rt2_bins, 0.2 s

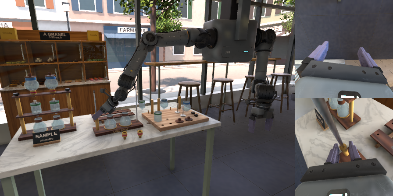R 106 -920 829, -22 -74 -64, -96 28 0, 32. L 389 -50 772, 0 0 -100, 0 100 0, 94. Base. Camera 1110 -818 1181, -95 20 -25, 21 98 -2

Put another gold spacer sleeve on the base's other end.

0 133 143 139 128 128 128 167 128 128 128 128 128 128 0 128 128 128
